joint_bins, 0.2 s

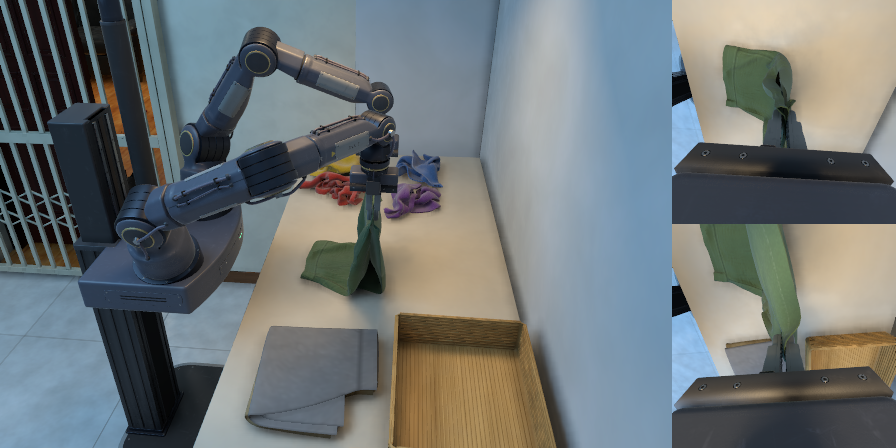R joints 1 60 53 69 -59 88 -37, 542 -14 282, -1 0 -100, 100 -1 -1, 5. L joints -38 47 -53 80 17 67 80, 540 184 283, 0 0 -100, 100 0 0, 6. Torso joints 589. Base. Camera 595 -1192 973, -10 85 -52, 99 11 -1

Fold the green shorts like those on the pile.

128 137 126 119 123 126 122 0 137 138 133 119 132 126 127 11 129 128 128 128
